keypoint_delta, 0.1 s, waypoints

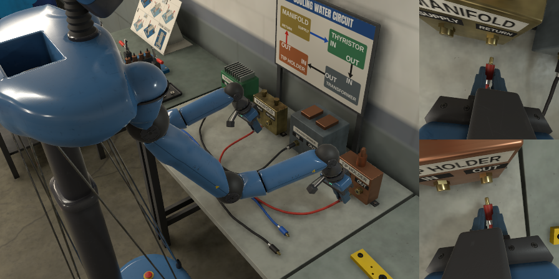R 379 1166 1102, 35 93 10, 54 -12 -83, 17. L 117 1165 1508, 39 91 16, 54 -9 -84, 17. Base. Camera 1223, -4 63 78, 100 6 0

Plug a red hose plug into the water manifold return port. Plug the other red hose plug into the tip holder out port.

R514499503509499486491503514 L515496514479508506496505479 B500500500
